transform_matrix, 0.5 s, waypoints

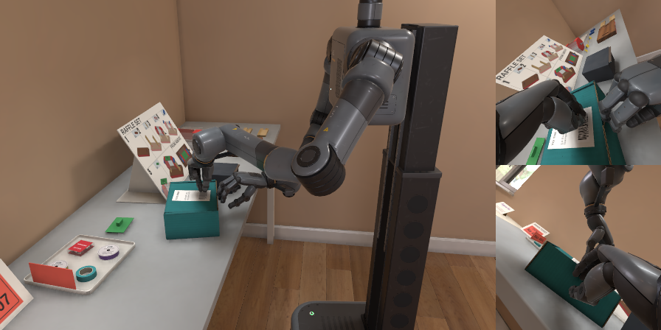R 451 48 60, 67 21 -71, 68 20 70, 21, tips 17 30 124, 25 64 124, 6 69 126, -13 40 66. L 523 49 109, 3 -8 -100, -44 89 -9, 0, tips 17 -43 122, 24 -52 125, 6 -49 124, -14 -43 57. Base. Camera 328 1170 622, 5 -93 -36, -100 -5 -2
right matrix: -0.289 0.684 0.670 0.451 0.957 0.201 0.207 0.048 0.007 0.702 -0.712 0.060; gripper: 0.021; thumb: 0.017 0.030 0.124; index: 0.025 0.064 0.124; middle: 0.006 0.069 0.126; ring: -0.013 0.040 0.066
left matrix: -0.897 -0.440 0.030 0.523 -0.441 0.894 -0.083 0.049 0.009 -0.088 -0.996 0.109; gripper: 0.000; thumb: 0.017 -0.043 0.122; index: 0.024 -0.052 0.125; middle: 0.006 -0.049 0.124; ring: -0.014 -0.043 0.057
base: 0.000 0.000 0.000

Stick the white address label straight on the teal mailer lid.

right matrix: -0.289 0.685 0.669 0.450 0.957 0.201 0.208 0.048 0.007 0.701 -0.713 0.059; gripper: 0.019; thumb: 0.017 0.029 0.124; middle: 0.006 0.065 0.125
left matrix: -0.897 -0.441 0.031 0.607 -0.442 0.893 -0.084 0.036 0.009 -0.089 -0.996 0.105; thumb: 0.018 -0.045 0.122; index: 0.024 -0.048 0.124; middle: 0.006 -0.048 0.123; ring: -0.013 -0.043 0.057
base: 0.000 0.000 -0.001
